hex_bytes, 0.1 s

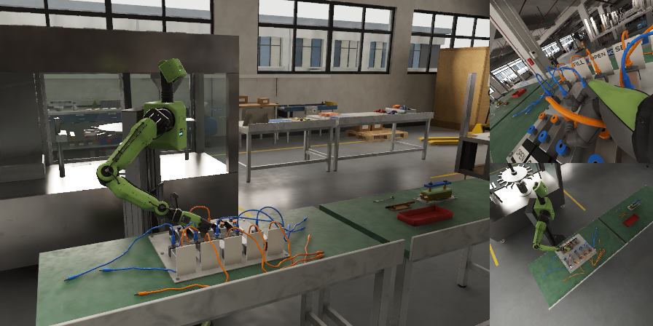R -154 699 1661, 69 45 57, 63 0 -77, 12, tips 17 27 107, 18 64 108, 7 43 74, -10 41 66. Base. Camera 1629, 0 24 97, 100 -1 0

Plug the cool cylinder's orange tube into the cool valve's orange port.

800800800800800800E6F7FF81D801800800800800800800800800800800800800
